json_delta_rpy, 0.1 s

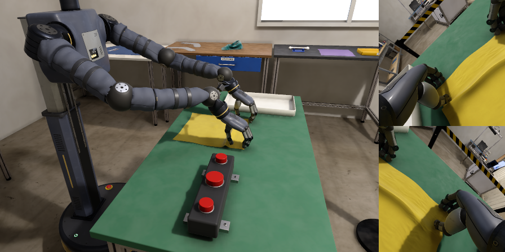R 728 -128 15, 2 1 -100, 100 2 2, 33, tips 16 26 124, 22 74 126, 4 74 125, -12 73 122, -28 74 109. L 754 90 15, 2 -1 -100, -97 26 -2, 36, tips 14 -26 124, 22 -80 126, 4 -73 126, -12 -73 122, -27 -75 109. Base. Camera 717 -1027 542, -17 87 -46, 98 18 -3

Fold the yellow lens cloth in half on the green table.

{"right": {"grip": 0.59, "thumb": {"thumb_x": 0.2, "thumb_y": 7.4, "thumb_z": -0.1}, "index": {"index_x": 0.2, "index_y": -7.9, "index_z": 0.1}, "middle": {"middle_x": 0.0, "middle_y": -7.2, "middle_z": -0.5}, "ring": {"ring_x": 0.0, "ring_y": -3.1, "ring_z": 0.0}, "little": {"little_x": 0.0, "little_y": -3.1, "little_z": 0.0}}, "left": {"grip": 0.48, "thumb": {"thumb_x": 0.3, "thumb_y": -6.4, "thumb_z": 0.4}, "index": {"index_x": 0.4, "index_y": 6.9, "index_z": 0.5}, "middle": {"middle_x": 0.0, "middle_y": 3.2, "middle_z": 0.0}, "ring": {"ring_x": 0.0, "ring_y": 3.0, "ring_z": 0.0}, "little": {"little_x": -0.1, "little_y": 2.5, "little_z": 0.0}}}
